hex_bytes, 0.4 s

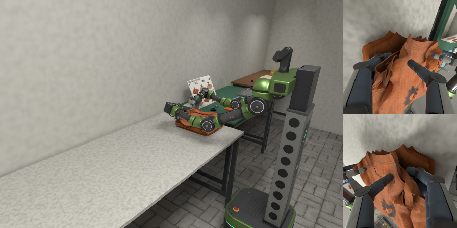R 217 784 2115, -40 79 -47, 51 62 60, 27, tips 0 -22 146, 12 22 147, -12 21 147. L 109 782 1970, 33 78 53, 42 -62 66, 32, tips 0 25 146, 12 -23 147, -12 -25 146. Base. Camera 1670, 1 36 93, 100 -3 0

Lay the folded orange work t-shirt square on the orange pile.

87682D7E07BE8648A4C9E8008008008008008008008008008797D47DE84885C757BE4800800800800800800800816803800800800
